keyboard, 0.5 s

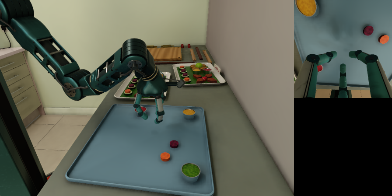R 0 362 567, -1 100 1, -59 1 -80, 38, tips 0 -27 152, 23 13 152, -23 14 152. Base. Camera 427, -3 46 89, 100 6 0

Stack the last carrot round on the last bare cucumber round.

> d23 f7 s113 e1 x1
